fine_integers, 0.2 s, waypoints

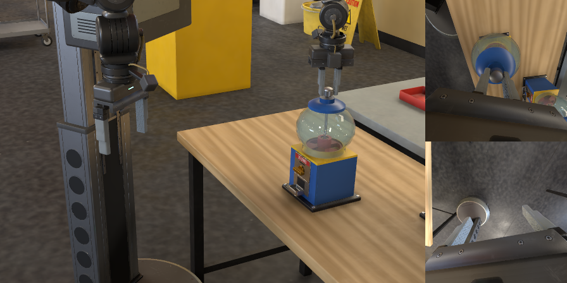R 384 -488 387, 0 0 -100, 0 -100 0, 110. L 570 156 317, -1 1 -100, 82 57 0, 27. Camera 1130 -1421 909, -46 79 -41, 86 50 0
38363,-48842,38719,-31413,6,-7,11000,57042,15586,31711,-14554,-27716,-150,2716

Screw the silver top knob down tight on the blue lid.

38409,-48841,38730,-31415,-1,2,11000,56918,15607,31412,-21651,-22650,-192,4
